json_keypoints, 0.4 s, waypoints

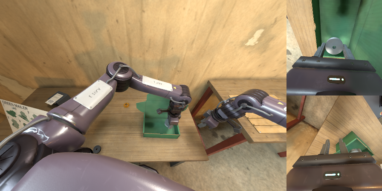R 498 -221 162, 9 18 -98, -89 46 0, 30. L 468 -40 106, -1 0 -100, 96 29 -1, 57. Base. Head 20 48. Camera 131 24 712, 63 23 -75, 34 -94 0
{"right": {"points": [487.1, -242.8, 279.7, 520.6, -232.8, 162.1, 475.7, -209.6, 162.2]}, "left": {"points": [468.3, -40.0, 226.2, 504.6, -28.5, 106.0, 430.5, -50.9, 106.4]}, "base": [0.0, 0.0, 0.000], "head": [0.348, 0.837]}

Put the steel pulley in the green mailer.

{"right": {"points": [486.7, -242.4, 279.3, 520.3, -232.8, 161.8, 475.8, -209.0, 161.9]}, "left": {"points": [473.7, -58.2, 155.1, 506.1, -49.2, 35.0, 440.6, -66.5, 35.1]}, "base": [0.1, 0.0, 0.000]}
